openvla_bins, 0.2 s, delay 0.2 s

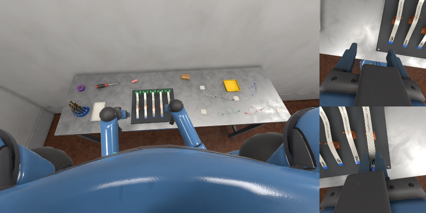R 79 19 844, -2 9 100, 100 -6 3, 14. L -243 58 778, -2 9 100, 100 -5 2, 70. Camera 864, 0 -44 -90

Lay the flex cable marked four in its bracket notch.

128 132 140 128 128 128 38 128 128 128 128 128 128 190
